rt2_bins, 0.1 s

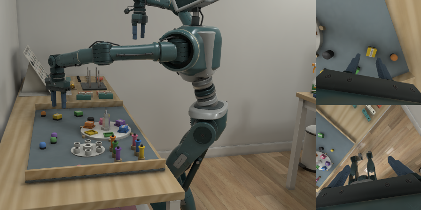R 379 -174 389, 0 0 -100, 0 -100 0, 110. L 598 286 86, -1 -1 -100, 99 -15 -1, 47. Base. Camera -329 1688 557, 29 -92 -27, -95 -31 4

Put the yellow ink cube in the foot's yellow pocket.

0 128 128 128 128 128 128 0 129 129 124 128 128 128 147 128 128 128
